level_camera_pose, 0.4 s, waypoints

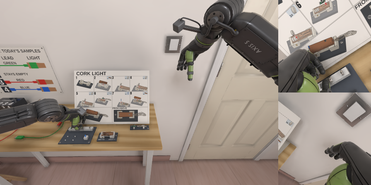R 194 165 441, 0 100 0, -2 0 100, 96, tips 15 -12 123, 21 106 124, 4 106 125, -13 107 122, -28 104 102. L -297 441 393, 2 100 0, 2 0 -100, 5, tips 18 -33 106, 18 -62 108, 7 -43 74, -10 -40 66, -22 -39 60. Base. Camera 1274, 0 52 86, 100 0 0
R548541360500600500498500600096t500500500i500500500m500500500r500500500l500500500 L426610348502600500502500400005t500500500i500500500m500500500r500500500l500500500 B500500500

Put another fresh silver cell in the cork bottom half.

L427615348501600499501499400005r500500499l501500500
